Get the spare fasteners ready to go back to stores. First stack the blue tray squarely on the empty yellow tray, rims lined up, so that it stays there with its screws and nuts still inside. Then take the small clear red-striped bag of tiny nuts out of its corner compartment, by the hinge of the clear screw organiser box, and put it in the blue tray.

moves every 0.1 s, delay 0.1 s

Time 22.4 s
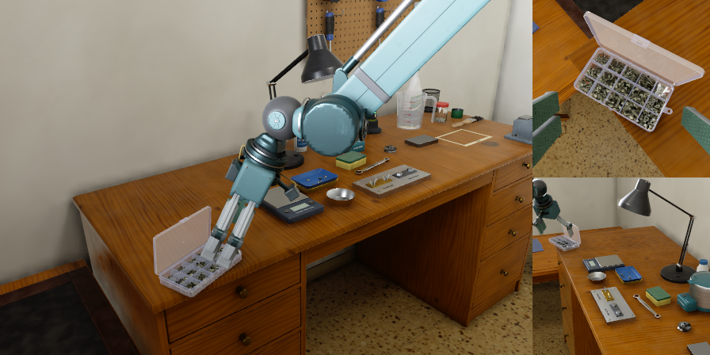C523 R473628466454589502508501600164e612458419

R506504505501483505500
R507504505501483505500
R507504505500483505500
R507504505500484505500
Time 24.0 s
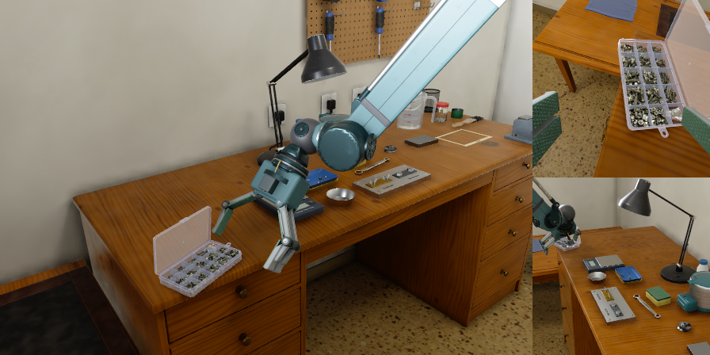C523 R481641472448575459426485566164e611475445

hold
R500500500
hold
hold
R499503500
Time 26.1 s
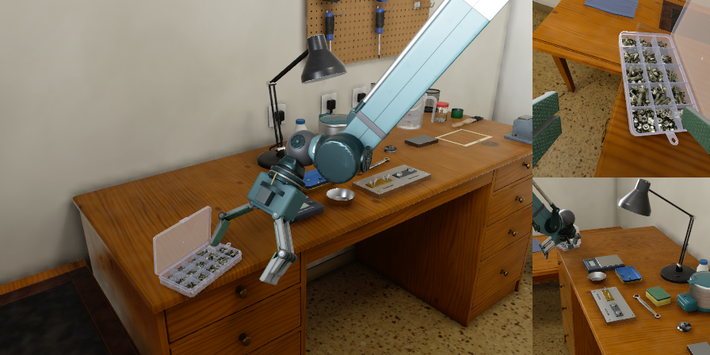C523 R479647471448575459426485566164e607480446

R498500497
hold
R498500498
R498499497
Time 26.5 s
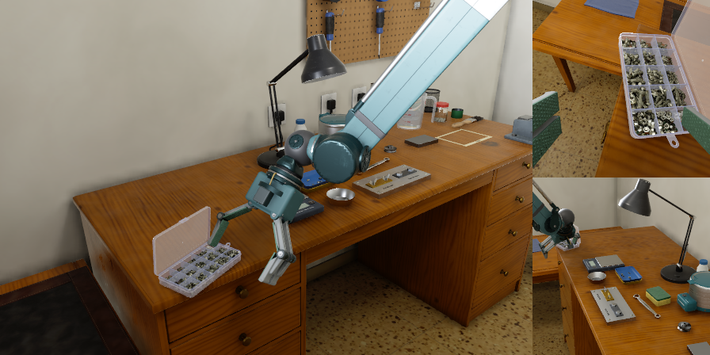C523 R479647470449575459426485566164e607479445

R499499497
R499499498
R498499498
R498498497
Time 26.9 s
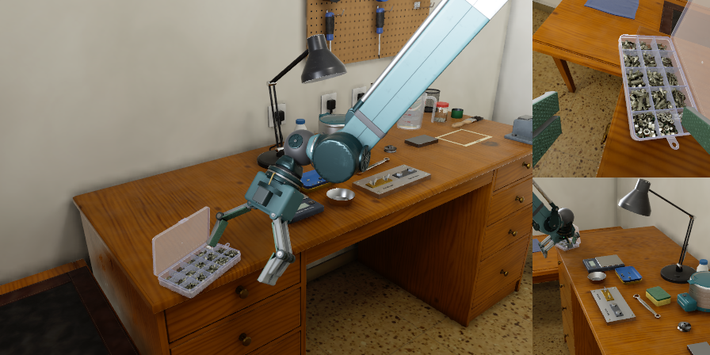C523 R478646469448575459426485566164e607479444

R498499497
R497499497
R497500496
R498500496
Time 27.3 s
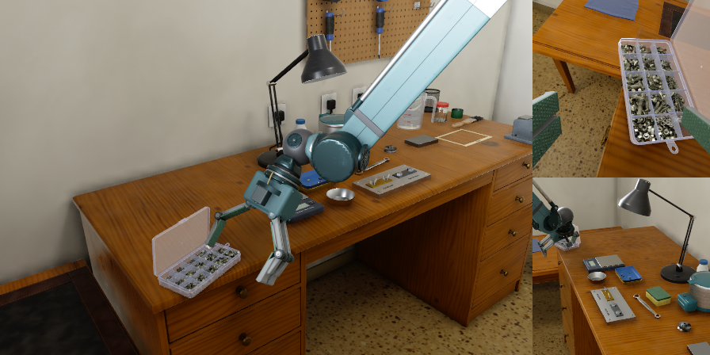C523 R477645468448575459426485566164e607478444

hold
hold
hold
hold
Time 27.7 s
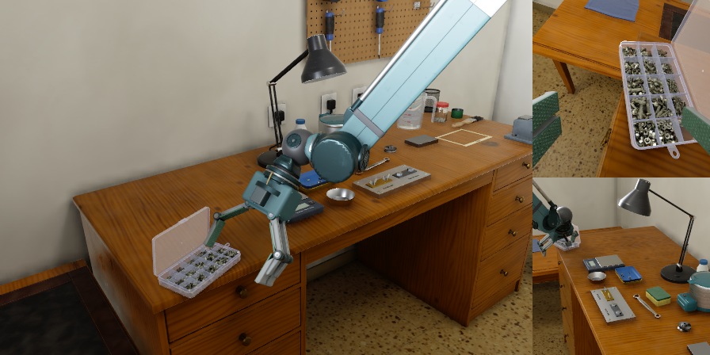C523 R477645467448575459426485566164e607478443

hold
hold
hold
hold
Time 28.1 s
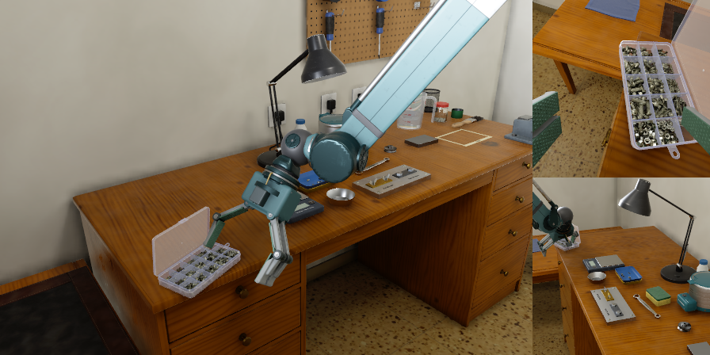C523 R477645467449575459426486566164e607479443

R499497501496498501500
R499495503491495501500
R499495504489494501500
R498496503490495501500
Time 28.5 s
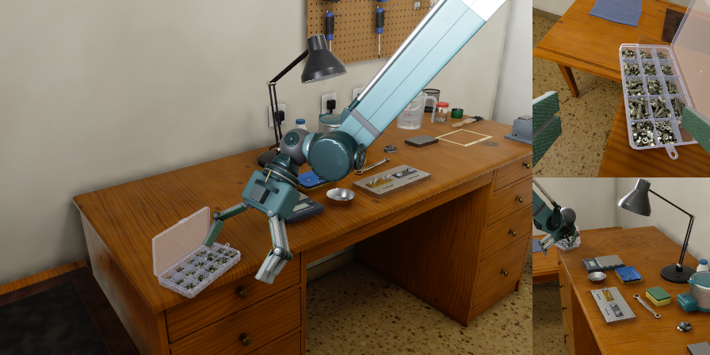C523 R477644468450572453424489564164e606481446

R498497503491496501500
R497499502493496501500
hold
hold
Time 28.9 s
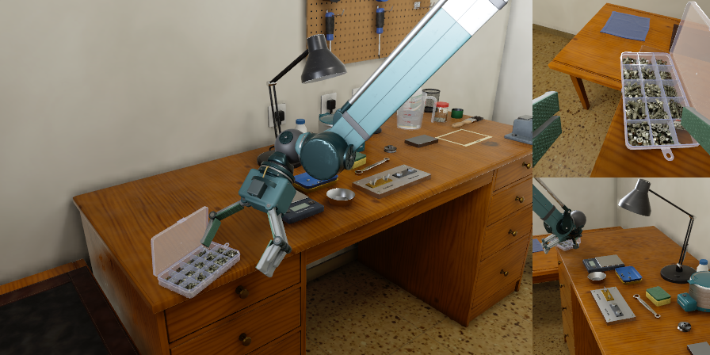C523 R476642469453565441420496560164e605488451

R499501498
hold
R499502499
hold
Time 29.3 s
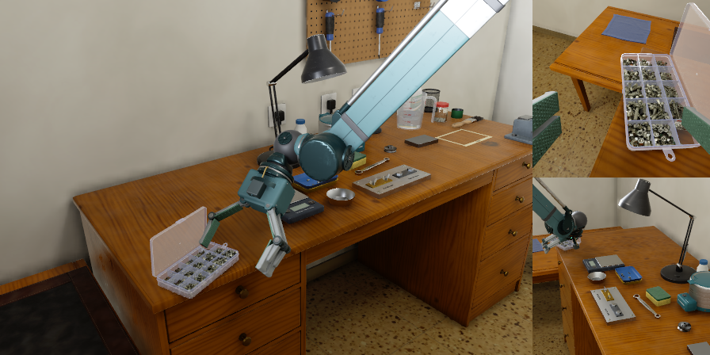C523 R476642469453565440420496559164e605489451

R500502500
R501502501
R502501502
R502498504
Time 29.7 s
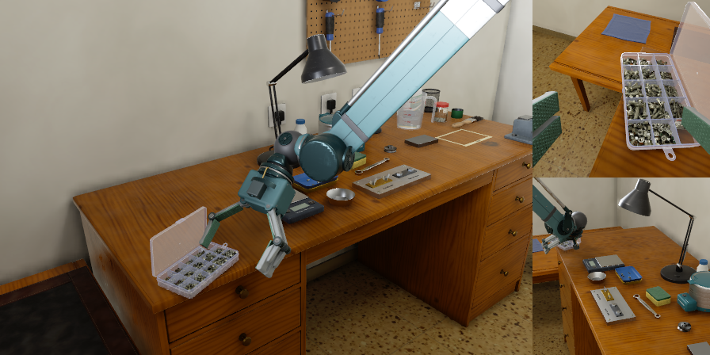C523 R476643469452565440420496559164e605489451

hold
hold
R500500500
hold
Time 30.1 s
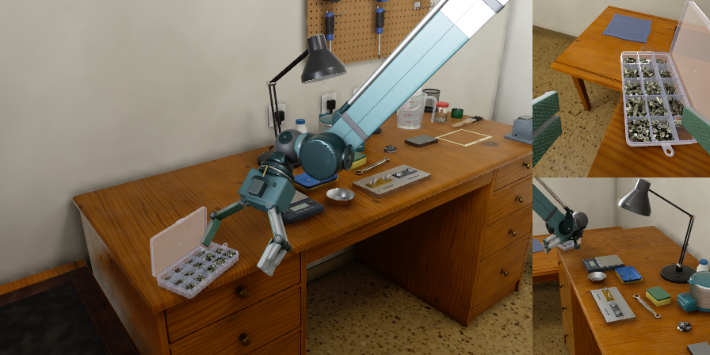C523 R476643470453565440419496559164e605489452

hold
hold
R499499499
R498498497
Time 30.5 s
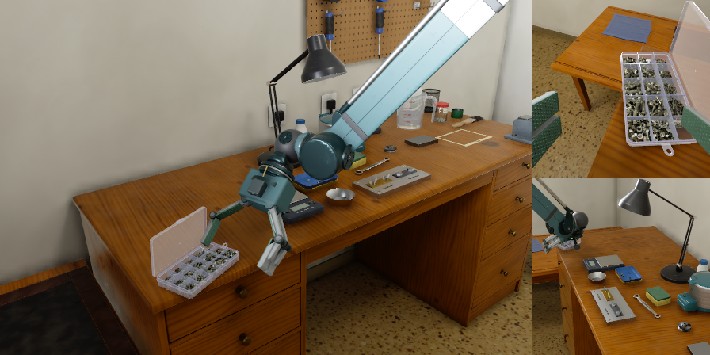C523 R476642470453565440419496559164e605489452

R498498497
R498499497
R498500497
R498500496
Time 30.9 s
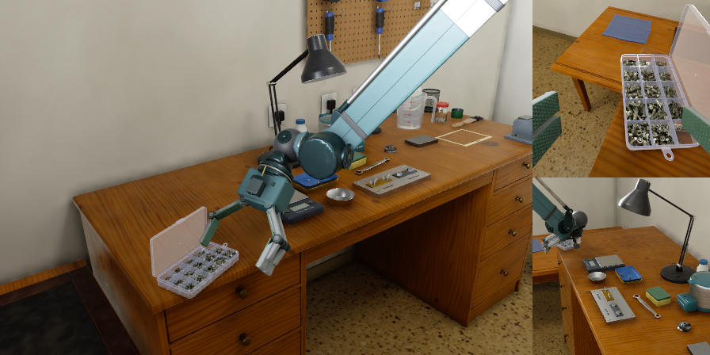C523 R475642469453565440419497559164e605488451

R498500497
R498500497
hold
hold
